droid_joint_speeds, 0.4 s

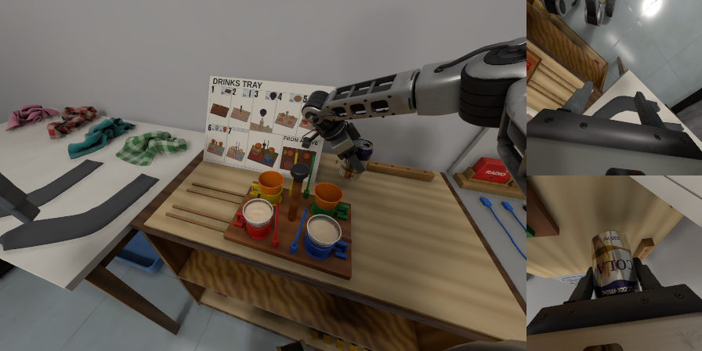R joints 106 34 -128 75 -95 100 -37, 495 -382 114, -20 -65 -73, 96 -30 1, 64. L joints 118 71 -95 119 -71 105 -131, 345 300 243, 0 0 -100, 0 100 0, 75. Torso joints 344. Base. Head -13 41. Camera 122 -19 445, 73 -16 -66, -22 -98 0

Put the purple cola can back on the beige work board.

[-0.24, -0.08, -0.05, -0.09, -0.11, -0.15, 0.06, 0.48, 0.00, 0.00, 0.00, 0.00, 0.00, 0.00, 0.00, 0.32, 0.000, 0.000, 0.000, 0.000, 0.00, 0.00]
